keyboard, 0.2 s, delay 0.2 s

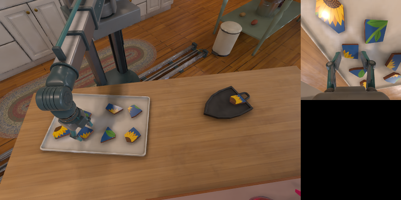R -275 590 256, 0 100 0, 40 0 92, 56. Camera 627, -1 82 57, 100 1 0

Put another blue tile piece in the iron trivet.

> f2
